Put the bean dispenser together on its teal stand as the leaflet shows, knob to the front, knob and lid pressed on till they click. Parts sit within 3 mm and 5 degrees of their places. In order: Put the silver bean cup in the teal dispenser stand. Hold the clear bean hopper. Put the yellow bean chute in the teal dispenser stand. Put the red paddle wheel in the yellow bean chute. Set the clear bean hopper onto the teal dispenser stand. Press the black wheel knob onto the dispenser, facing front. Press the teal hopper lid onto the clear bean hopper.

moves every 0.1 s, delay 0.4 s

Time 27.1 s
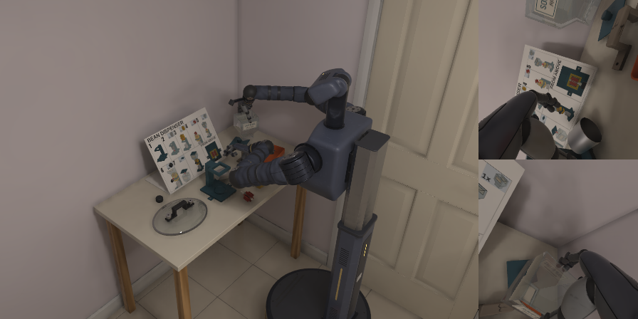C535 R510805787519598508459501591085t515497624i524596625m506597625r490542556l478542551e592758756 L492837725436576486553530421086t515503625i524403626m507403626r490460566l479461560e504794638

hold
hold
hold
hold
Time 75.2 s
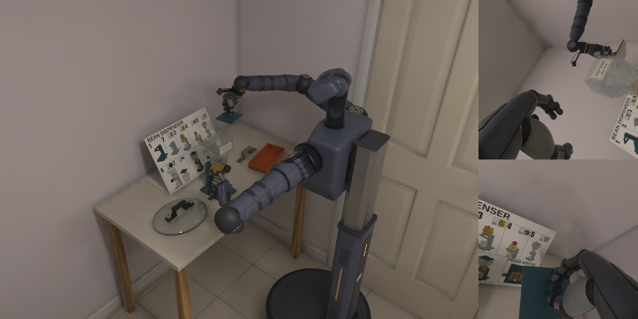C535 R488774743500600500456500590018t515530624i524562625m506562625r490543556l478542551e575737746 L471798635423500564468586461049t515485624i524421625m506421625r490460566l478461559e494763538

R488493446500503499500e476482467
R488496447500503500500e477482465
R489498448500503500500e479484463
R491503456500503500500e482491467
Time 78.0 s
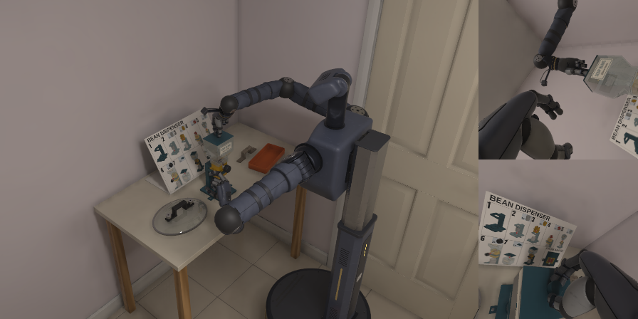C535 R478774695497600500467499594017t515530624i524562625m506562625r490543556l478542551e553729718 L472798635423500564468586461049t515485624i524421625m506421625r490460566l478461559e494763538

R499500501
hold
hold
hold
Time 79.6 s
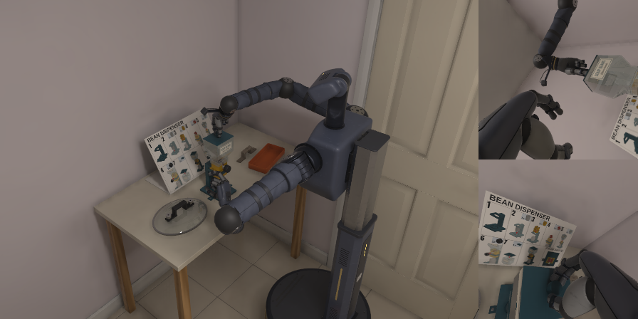C535 R478774695498600500467499594021t515528624i524564625m506564625r490543556l478542551e553729718 L471798635423500564468586461049t515485624i524421625m506421625r490460566l478461559e494763538

R504473498i500506500r500498507l500499504e504482497
R508463496r500500504l500499502e508470495
R516456491r500500502l500500502e513461495
R522457488r500500502e515462495
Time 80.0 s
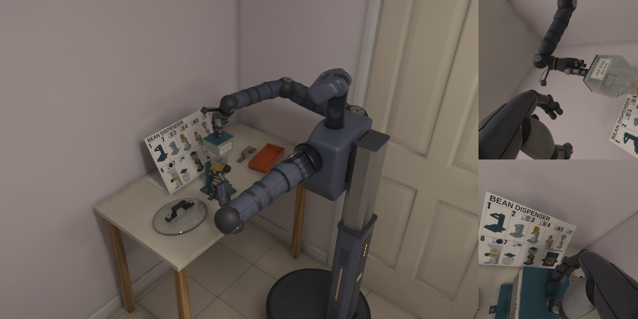C535 R478771695498600500466499594037t515520624i524572625m506573625r490541559l479540553e553728718 L471798635423500564468586461049t515485624i524421625m506421625r490460566l478461559e494763538

R516472491e510477497
Rr500500502l501500502e503493499
Rr500500502
hold
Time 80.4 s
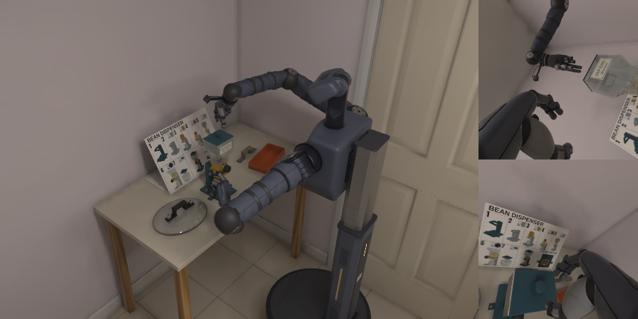C535 R484754691497600500467499594041t515519624i524574625m506575625r490541563l478540557e558713716 L471798635423500564468587461049t515485624i524421625m506421625r490460566l478461559e494762538

Rr500499501l500500501
hold
R502499500
hold
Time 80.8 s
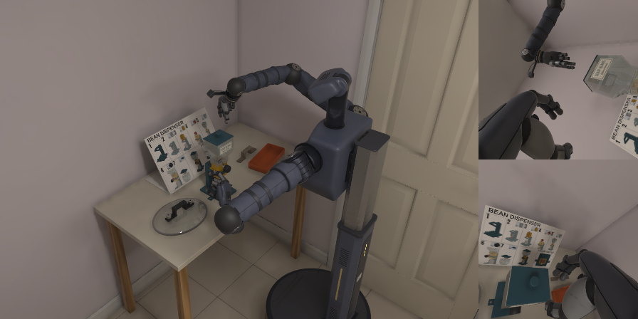C535 R485752691498600500467499594041t515519624i524574625m506575625r490541565l479539558e559711716 L471798635423500564468586461049t515485624i524421625m506421625r490460566l478461559e494762538

hold
hold
hold
hold
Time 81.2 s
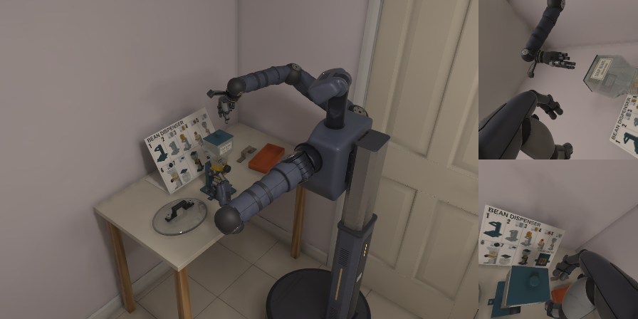C535 R486752691498600500467499594041t515519624i524574625m506575625r490540566l478539559e559711716 L471798635423500564468586461049t515485624i524421625m506421625r490460566l478461559e494762538

hold
hold
hold
hold
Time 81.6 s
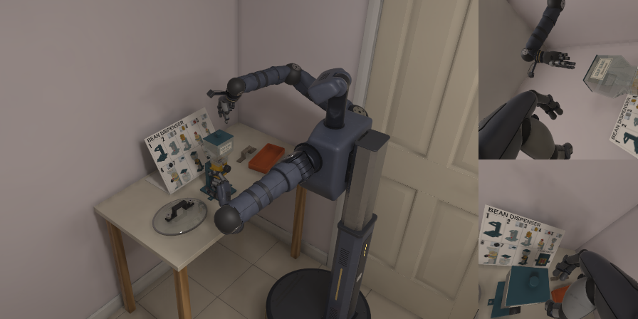C535 R485752691498600500467499594041t515519624i524574625m506575625r490540566l478539559e559711716 L471798635423500564468586461049t515485624i524421625m506421625r490460566l478461559e494762538

hold
hold
hold
hold
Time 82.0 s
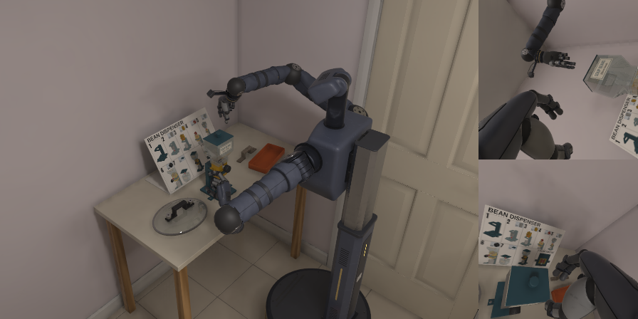C535 R485752691498600500467499594041t515519624i524574625m506575625r490540566l478539559e559711716 L471798635423500564468586461049t515485624i524421625m506421625r490460566l478461559e494762538

done
